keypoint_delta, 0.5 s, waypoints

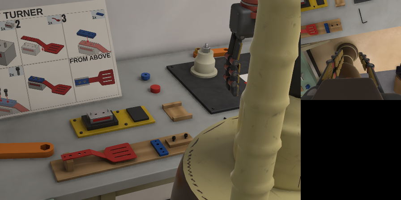R 230 523 983, 2 100 -1, 97 -2 26, 56. Camera 1594, 2 51 86, 100 -3 0

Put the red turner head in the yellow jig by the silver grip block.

R346576506513499543479502455
